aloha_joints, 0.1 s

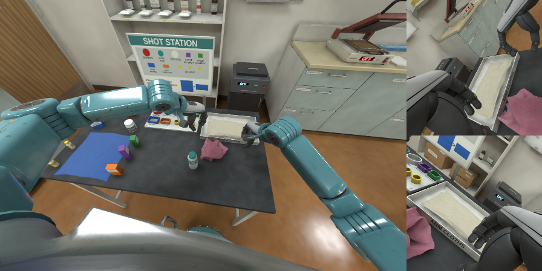R joints 39 23 -44 105 23 -79 44, 511 -83 131, -1 16 -99, 99 14 1, 38, tips 15 20 124, 21 73 125, 4 73 125. L joints 72 46 -76 113 52 -61 40, 496 124 196, 3 -4 -100, -86 51 -5, 29, tips 15 -25 125, 21 -69 125, 4 -69 125. Torso joints 358. Base. Camera 125 17 608, 61 14 -78, 22 -98 0
[1.262, 0.806, -1.324, 1.980, 0.904, -1.060, 0.692, 0.31, 0.015, -0.025, 0.125, 0.021, -0.069, 0.125, 0.004, -0.069, 0.125, 0.689, 0.395, -0.765, 1.841, 0.400, -1.379, 0.770, 0.39, 0.015, 0.020, 0.124, 0.021, 0.073, 0.125, 0.004, 0.073, 0.125, 0.358, 0.000, 0.000, 0.000]

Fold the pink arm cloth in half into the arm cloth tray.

[1.239, 0.791, -1.334, 1.985, 0.824, -1.121, 0.800, 0.35, 0.015, -0.023, 0.125, 0.021, -0.071, 0.125, 0.004, -0.071, 0.125, 0.734, 0.375, -0.829, 1.829, 0.357, -1.430, 0.777, 0.40, 0.015, 0.020, 0.124, 0.021, 0.073, 0.125, 0.004, 0.073, 0.125, 0.359, 0.000, 0.000, 0.000]
